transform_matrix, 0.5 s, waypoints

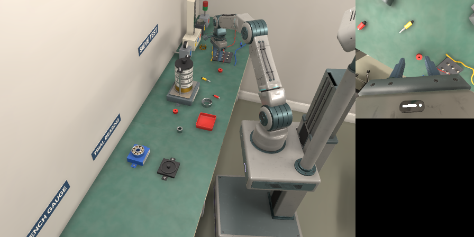R 280 -587 939, 0 0 -100, 45 -89 0, 50. Base. Camera 430 909 1927, 4 -70 -71, -100 -5 -1
matrix: 0.891 0.454 -0.002 0.280 0.454 -0.891 0.002 -0.587 -0.001 -0.003 -1.000 0.939; gripper: 0.050
base: 0.000 0.000 0.000

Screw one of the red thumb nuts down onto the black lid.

matrix: 0.722 0.692 0.000 0.246 0.692 -0.722 -0.002 -0.623 -0.001 0.002 -1.000 0.862
